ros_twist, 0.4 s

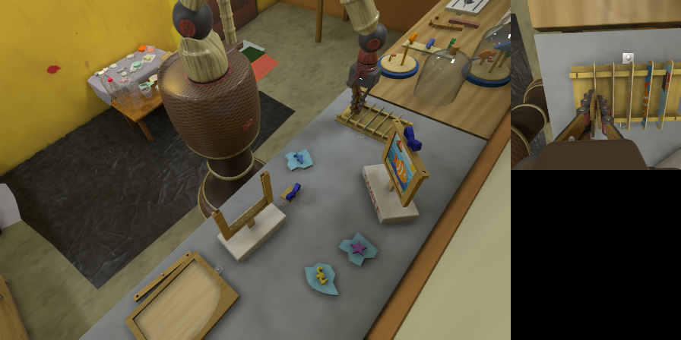R 525 289 834, -1 0 -100, 100 -3 -1, 1. Base. Camera 853 -519 1577, -48 38 -79, 74 66 -13

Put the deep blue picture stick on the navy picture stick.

twist: {linear: {x: -0.001, y: -0.002, z: 0.048}, angular: {x: 0.00, y: 0.00, z: 0.00}}
gripper: {position: 0.000}
cmd_vel: {linear: {x: 0.000, y: 0.000}, angular: {z: 0.000}}
